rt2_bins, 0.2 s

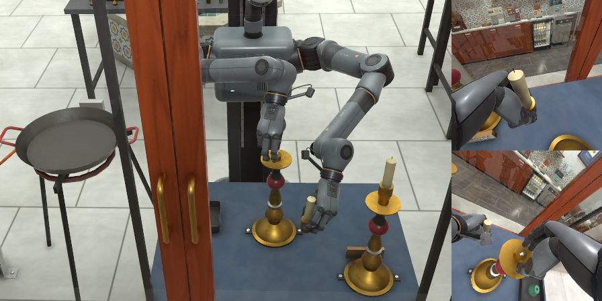R 631 46 325, 1 0 -100, 94 -35 0, 39, tips 17 18 124, 26 72 125, 6 73 125, -13 42 60. L 743 140 155, 8 -46 -88, -99 -15 0, 28, tips 17 -20 124, 25 -65 125, 6 -66 125, -14 -42 56. Base. Camera 1890 -47 1314, -79 -3 -61, -1 100 -3

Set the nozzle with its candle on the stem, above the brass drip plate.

0 121 109 140 128 128 128 148 128 129 128 128 128 128 128 128 128 128 127 130 125 131 151 128 128 156 218 128 128 128 128 128 128 128 128 128 128 128 128 128 128 128
